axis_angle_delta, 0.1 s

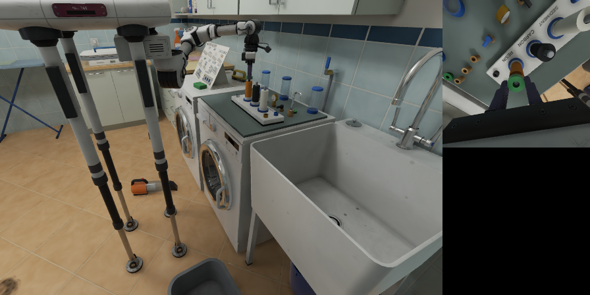R 649 -11 1027, -1 0 -100, -52 -85 0, 33. Base. Camera 78 -1023 1307, 31 78 -53, 93 -38 -1

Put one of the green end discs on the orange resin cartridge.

position: 0.0 0.0 -0.5; gripper: 0.0
base: 0.0 0.0 0.0
